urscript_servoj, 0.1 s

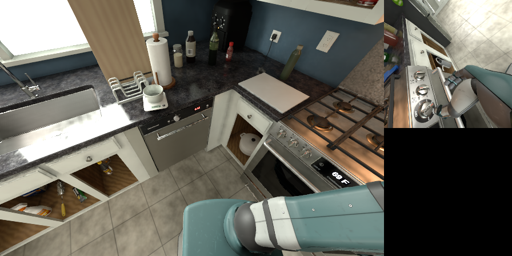R joints 95 22 144 -37 124, 39 -485 918, 43 -87 -24, -67 -13 -73, 55, tips 15 12 124, 24 81 126, 6 82 125. Torso joints 592. Base. Head 0 50. Camera 17 173 1539, 64 0 -77, 0 -100 0
servoj([1.6541, 0.3781, 2.5128, -0.6391, 2.1664])
rq_move(110)
set_thumb([0.015, 0.012, 0.124])
set_index([0.024, 0.081, 0.126])
set_middle([0.006, 0.082, 0.125])
set_torso([0.592])
set_base([0.000, 0.000, 0.0000])
set_head([0.0016, 0.8729])

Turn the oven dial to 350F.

halt
